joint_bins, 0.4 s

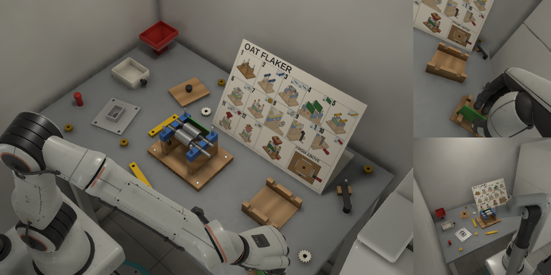R joints 68 5 116 32 46 -87, 363 -437 917, 1 1 -100, 93 -38 1, 18, tips 22 47 177, 34 86 178, 9 87 178, -14 57 94, -31 55 85. Torso joints 418. Base. Camera -110 -724 2101, 45 43 -78, 67 -74 -2

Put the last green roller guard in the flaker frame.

128 129 128 129 128 128 18 128 133 128 128 124 128 128 125 128 128 128 128 128 128 128 128 128 128 128
